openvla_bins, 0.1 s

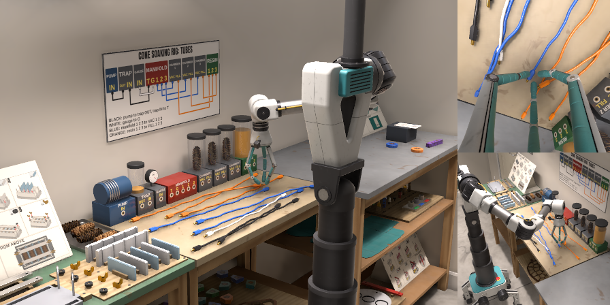R 129 107 2404, 6 95 31, -73 -18 66, 19, tips 0 -16 200, 14 8 200, -14 8 199. Base. Camera 1634, 0 -96 -26

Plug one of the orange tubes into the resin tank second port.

127 133 129 128 128 128 28 128 128 128 128 128 128 128 128 128 128 128 128
